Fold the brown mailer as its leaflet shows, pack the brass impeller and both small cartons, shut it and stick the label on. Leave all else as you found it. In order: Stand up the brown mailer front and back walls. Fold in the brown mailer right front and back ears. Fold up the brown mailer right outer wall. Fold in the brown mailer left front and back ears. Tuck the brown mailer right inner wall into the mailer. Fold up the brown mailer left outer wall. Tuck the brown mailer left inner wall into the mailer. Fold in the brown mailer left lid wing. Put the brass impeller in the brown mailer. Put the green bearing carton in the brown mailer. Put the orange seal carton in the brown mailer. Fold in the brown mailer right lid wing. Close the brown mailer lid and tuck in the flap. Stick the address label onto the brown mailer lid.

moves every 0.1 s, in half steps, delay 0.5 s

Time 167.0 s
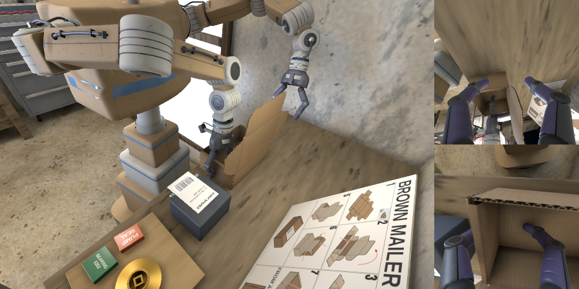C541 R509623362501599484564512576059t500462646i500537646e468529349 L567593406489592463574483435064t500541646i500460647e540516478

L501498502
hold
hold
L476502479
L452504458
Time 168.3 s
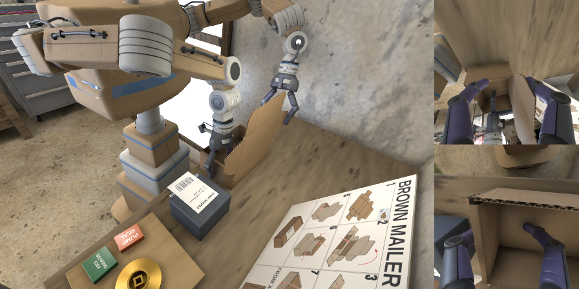C541 R509623362501599484564512576059t500462646i500537646e468529349 L554594400490593464574482435065t500541646i500460647e540516477

L447498473
Ri500524500 L457496465t500495499
L473496477
L489498493
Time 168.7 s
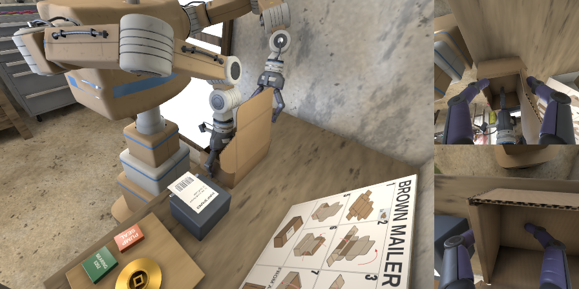C541 R509623363501599484564512576062t500462646i500540646e468529349 L543595404490592463574482435067t500543646i500460647e541515483

Ri500523500 L497498499
Lt500501500
Ri500522501
Lt500502501
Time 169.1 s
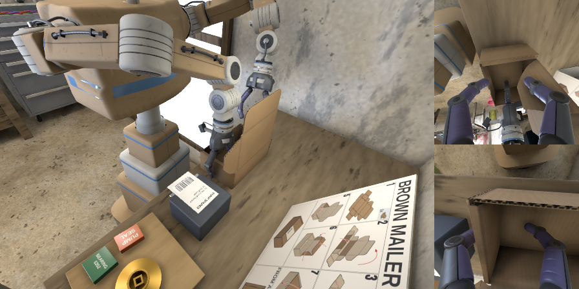C541 R509623363501599484564511576062t500462646i500541646e468529349 L535595398490593464574483435062t500538646i500460647e539514477

Ri500521501 L510498513t500496500i500505500
L529496534
Ri500520501 L543494549t500497500i500505500
L544490555502500499500t500497500i500504500
R492506498i500519501 L538480561505500497500t500493499i500510498
R485490490 L531468565510500497500t500501500i500501500
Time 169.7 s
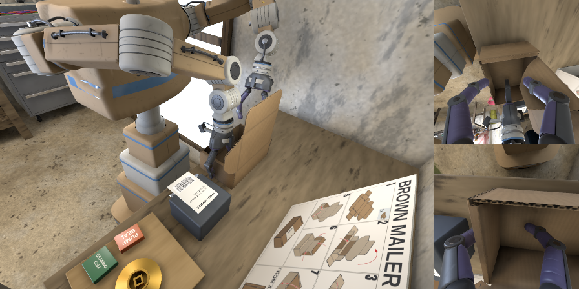C541 R509623363501599484564511576062t500462646i500540646e468529349 L535595398489592463574483435062t500538646i500460647e540514478

R481464488497500499500i500517501e489466493 L527460570513498495500t500502500
R485434490500502493500i500506500e476442482 L522456570513498495500t500504501
R487414494505504488500i500486499e464436470 L515464554510498497500
R486412492506504483500i500482499e454442460 L504484523
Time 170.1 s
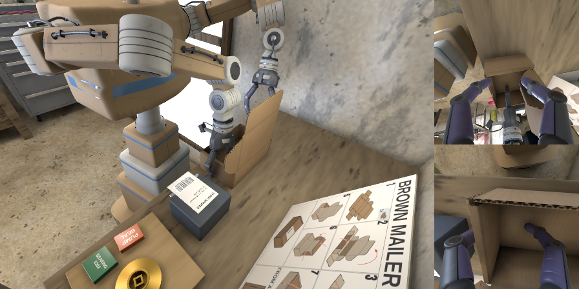C541 R509623363501599484564511576062t500462646i500540647e468529349 L543593409490593464574483435051t500534646i500466647e541513489

R478426478504500484500i500484499 L499496503503500498500
R461444458501498490500
R449466440499496494500
R440482429496496493500
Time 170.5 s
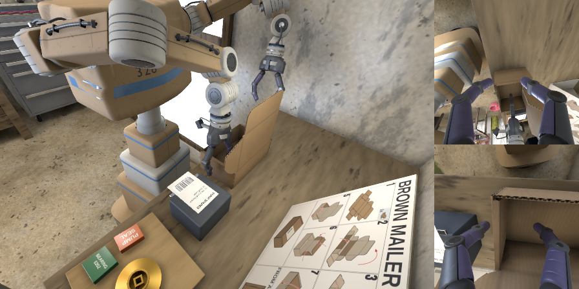C541 R507613361504599485565509575079t500462646i500557648e462518344 L550585424493595471574485434051t500534646i500467646e538507498

R439490422494496494500
R441492419495496496500e424500445
R445496414496496498500e421504449
R450498414496498498500e425514456
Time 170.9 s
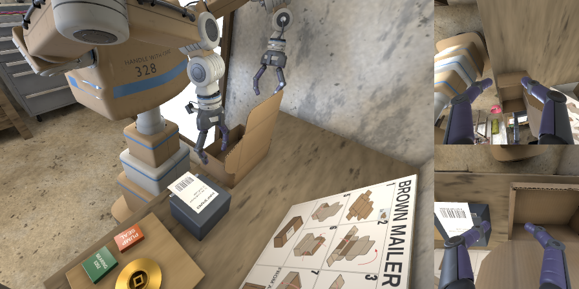C541 R501598354515598487565500576061t500462646i500539647e449509331 L551584426494596473574486434052t500535646i500466647e538507497

R453502412497498499500e426520460
R456504408497498499500e430524467
R459504406e433526472
R461504409496500498500
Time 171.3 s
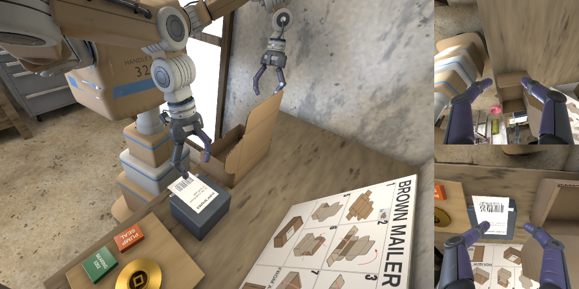C541 R489596336520597485563499578061t500462646i500539647e431509318 L551584426494596473574486434052t500535646i500466647e538507497

R460506408496498498500
R460506408496498498500
R460504408
R461504409496500498500
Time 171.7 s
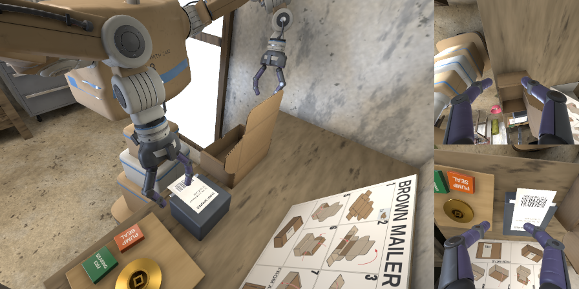C541 R479597316522596484561499579060t500462646i500539647e414514310 L551584426494596473574486434052t500535646i500466647e538507497

R471502431
R486500469
hold
R500496504
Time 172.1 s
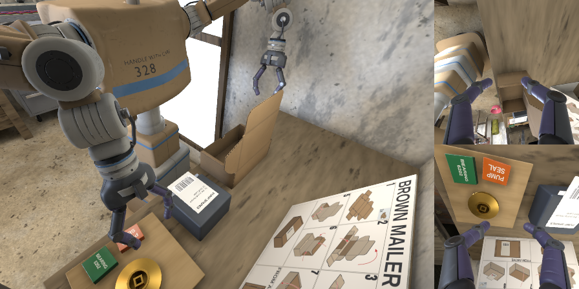C541 R471599294524596483560499580060t500462646i500539647e401521306 L550584426494596473574486434052t500535646i500466647e538507497

hold
hold
hold
R502494503500498500500
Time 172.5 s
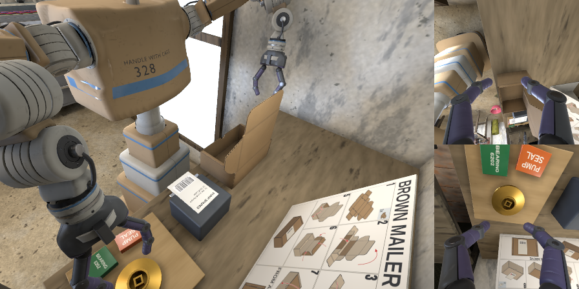C541 R466600282525595482560499580060t500462646i500539647e397524306 L550584425494596473574486434052t500535646i500466647e538507497

R503494505
hold
hold
R500534504t500497500i500502499
R503572505500496500500t500485500i500514499
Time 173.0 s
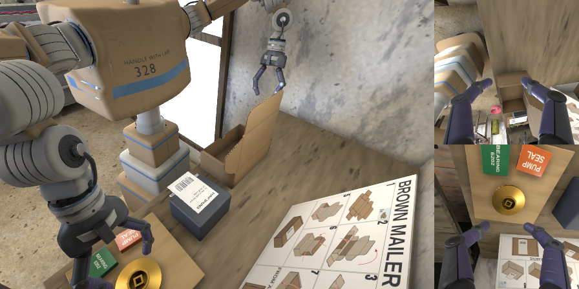C541 R466600282525595482560500580060t500462646i500539647e397524306 L550584425494596473574486434052t500535646i500466647e538507497

R502576503t500477500i500522500e513544490
R502562503e507544492
R499552503
R498542504
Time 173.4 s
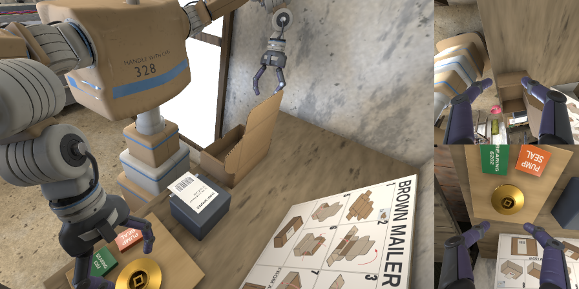C541 R467603283525595482560500580061t500461646i500539647e398525305 L550584426494596473574486434052t500535646i500466647e538507497

R498522504
hold
hold
hold
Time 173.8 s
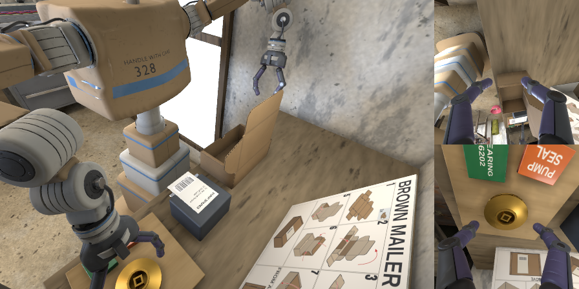C541 R468618283525595483558500581104t500439646i500560647e400533304 L550584425494596473574486434052t500535646i500466647e538507497

Rt500515500i500489500
hold
Ri500489500
Rt500493500i500489500
Rt500498501i500492500
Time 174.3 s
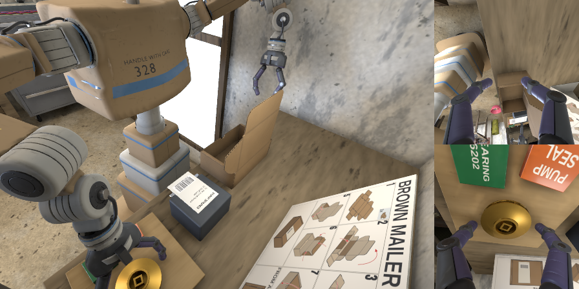C541 R467622283525595482558500581105t500439646i500560647e400535303 L550584426494596473574486434052t500535646i500466647e538507497

Rt500511501i500476499
Rt500526499i500463494
Rt500528498i500460492
Rt500533495i500456488
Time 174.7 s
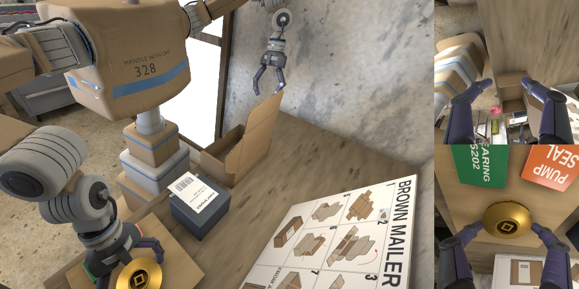C541 R467622283525595482558500581086t500449646i500552647e400535303 L550584425494596473574486434052t500535646i500466647e538507497

Ri500456488
R499482503
R499452503
R502430503
R500424504
R499424503
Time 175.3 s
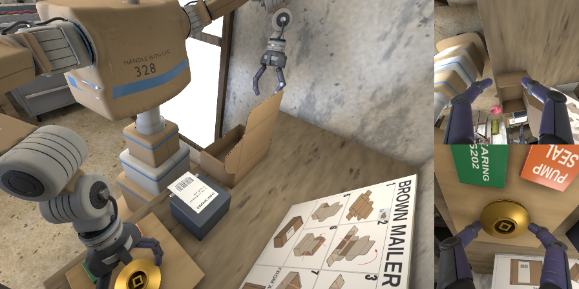C541 R467622283525595482558500581082t500448647i500546647e400535303 L550584425494596473574486434052t500535646i500466647e538507497

R499424503
R499442503
R502468503
hold
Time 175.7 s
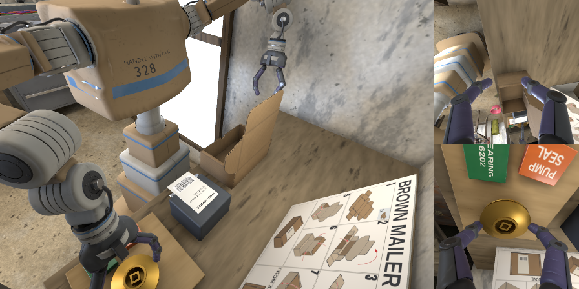C541 R467612283525595482558500581082t500448646i500547647e398531304 L550584425494596473574486434052t500535646i500466647e538507497

hold
hold
R515494545500484500500
R532494586500468500500e520488502
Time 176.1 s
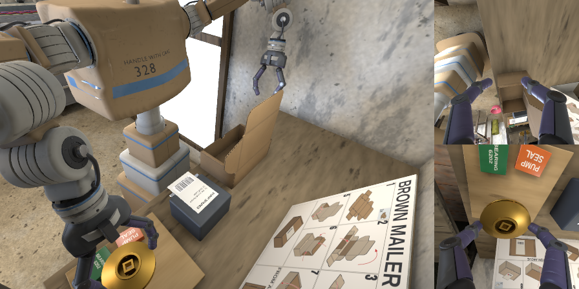C541 R467599283525595482558499581082t500448646i500547647e398527305 L550584426494596473574486434052t500535646i500466647e538507497

R538494601498462501500e530482503
R541494601500462500500e537484504
R540494600502464499500e539490503
R537494599502462499500e545488506
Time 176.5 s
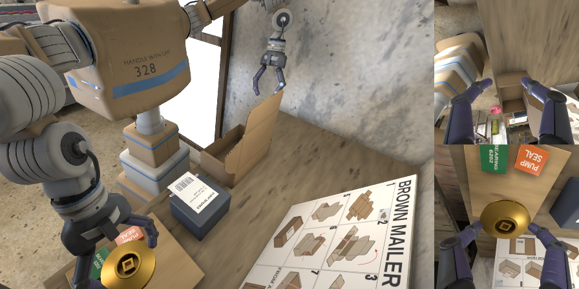C541 R468599284525595483557500582082t500448646i500546647e398526305 L550584425494596473574486434052t500535646i500466647e538507497

R539494598500462500500e552482509
R541494599500462500500
R545494597502464499500
R550494594502468499500
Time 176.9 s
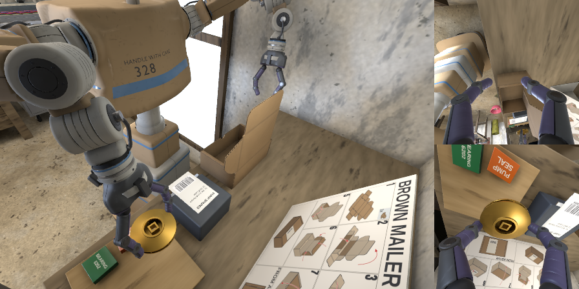C541 R477599306529595490532500595082t500448646i500547647e405523306 L551584426494596473574486434052t500535646i500466647e538507497

R555494591502482499500
R561494589502494499500
R567496586e593486552
R569496582500500500500
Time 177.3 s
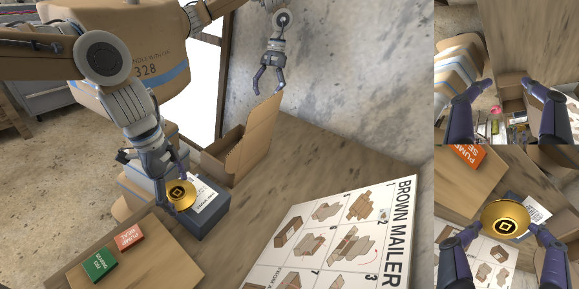C541 R486599327531595498504501600082t500448646i500547647e418520309 L551584426494596473574486434052t500535646i500466647e538507497

R568494581
R570494580
R571496579
R569498578
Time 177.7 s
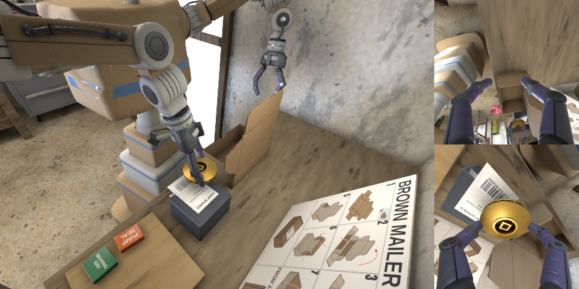C541 R499599347531595503492500600082t500448646i500547647e437517318 L551584426494596473574486434052t500535646i500466647e538507497

R559508570
R548520555e544518564 L496496500
R532542535e532528544
R515560517
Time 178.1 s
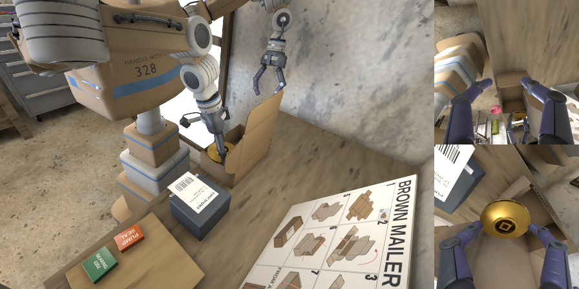C541 R515599365530595502492500600082t500448646i500547647e455517333 L551584426494596473574486434052t500535646i500466647e538507497

R503570505
R498568497
R495558496
R495546499
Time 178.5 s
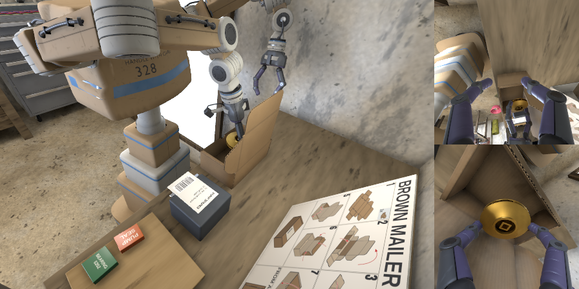C541 R527603380530595503492500600082t500448646i500547647e465521348 L551584426494596473574486434052t500535646i500466647e538507497

R496522498
hold
R496496498
hold
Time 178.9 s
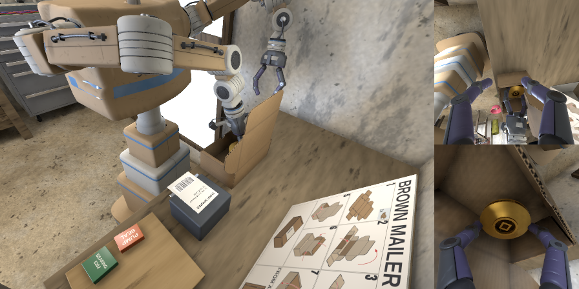C541 R529620381530595503492500600082t500448646i500547647e468532349 L551584426494596473574486434052t500535646i500466647e538507497

hold
hold
R495496496
hold
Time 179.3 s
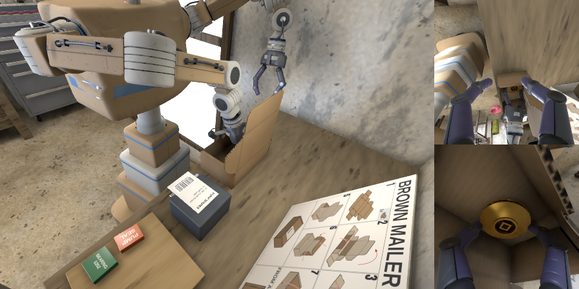C541 R529623381531595503492500600082t500448646i500547647e469534348 L551584426494596473574486434052t500535646i500466647e538507497

R494496497
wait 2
R497498499t500527497i500462492
Rt500511500i500483499
Rt500499500i500501500
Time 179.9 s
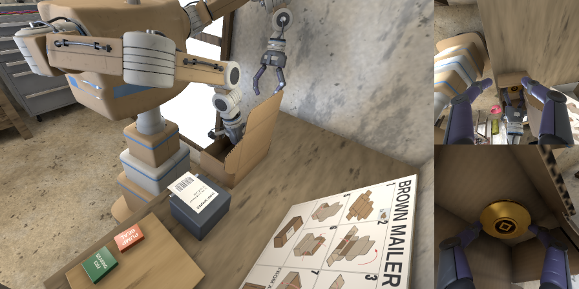C541 R529623380531595503492500600082t500448646i500547647e468534348 L551584426494596473574486434052t500535646i500466647e538507497

Rt500497500i500503500
Rt500496500i500504500
Rt500494500i500507500
Rt500497500i500507500
Rt500499500i500506500
Rt500502500
Ri500500499
hold
